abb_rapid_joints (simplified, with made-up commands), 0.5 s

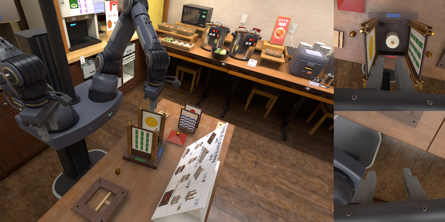R joints -1 -20 -3 129 -22 72 -21, 240 -282 312, 0 0 -100, 45 -89 -1, 42. L joints -24 30 5 94 -22 68 47, 439 55 293, -1 0 -100, 15 -99 0, 18. Torso joints 585. Base. Camera 733 -510 772, -30 74 -61, 89 45 11
T_ROB_R: MoveAbsJ [-1.3,-19.8,-2.8,129.0,-21.9,71.8,-21.0], v10, fine, tool0;
T_ROB_R: g_MoveTo 42.2;
T_ROB_L: MoveAbsJ [-23.8,30.1,5.4,93.8,-21.7,68.1,47.4], v10, fine, tool0;
T_ROB_L: g_MoveTo 17.5;
Set_torso [584.8];
Set_base [0.0,0.0,0.0];

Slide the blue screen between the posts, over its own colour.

T_ROB_R: MoveAbsJ [-1.3,-19.9,-2.7,129.0,-21.9,71.8,-20.9], v10, fine, tool0;
T_ROB_L: MoveAbsJ [-9.7,27.7,2.0,92.2,-23.2,66.6,26.6], v300, fine, tool0;
Set_base [0.0,0.2,0.0];
